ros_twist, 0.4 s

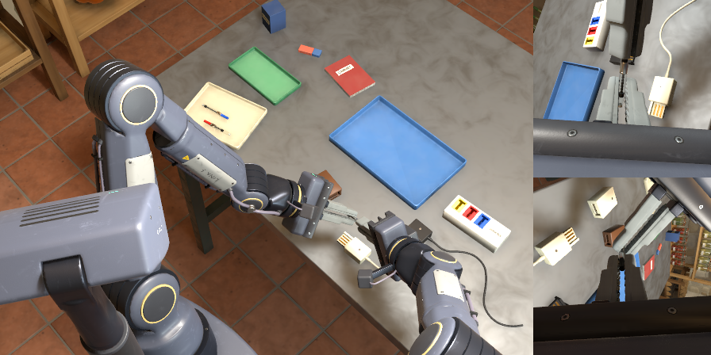R 469 83 974, 12 84 -53, 5 53 84, 5. L 468 126 954, 68 -46 -57, -72 -30 -62, 7. Camera -40 -347 2158, 31 45 -84, 79 -62 -4

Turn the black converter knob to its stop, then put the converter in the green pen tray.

right_twist: {linear: {x: -0.001, y: -0.002, z: 0.001}, angular: {x: -0.25, y: -1.67, z: 1.06}}
right_gripper: {position: 0.007}
left_twist: {linear: {x: 0.000, y: 0.000, z: 0.000}, angular: {x: 0.00, y: 0.00, z: 0.00}}
left_gripper: {position: 0.000}
